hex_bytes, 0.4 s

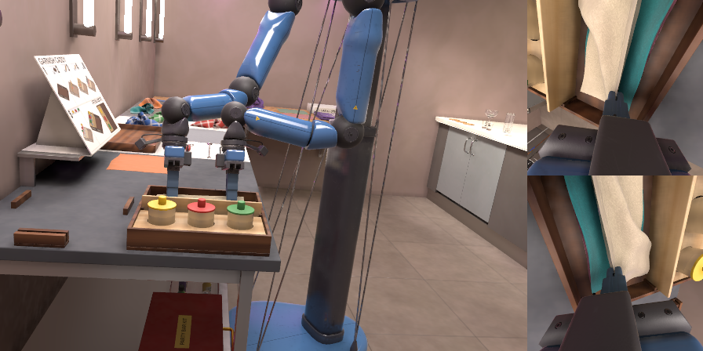R -204 384 1149, 7 95 -32, 19 -33 -93, 2. L -49 385 1181, 6 95 -31, -19 32 93, 2. Base. Camera 1286, 3 26 97, 99 -10 0

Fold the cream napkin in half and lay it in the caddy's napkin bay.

81271D83682F7DF852F967ED8B484C7E0811858F7E800800800
